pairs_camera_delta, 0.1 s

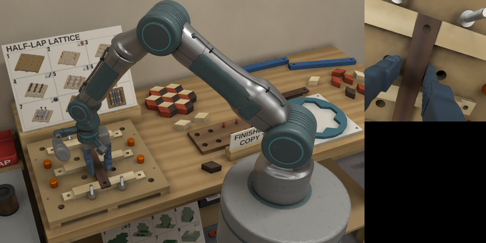R -285 154 1467, -2 80 60, -91 24 -35, 39. Base. Camera 1077, 2 -80 -60

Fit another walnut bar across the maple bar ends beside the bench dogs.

position x=+9 y=-25 z=-10 rotation rx=+0.0 ry=-1.2 rz=-1.0 | base forward=+0 left=+0 turn_left=+0.0
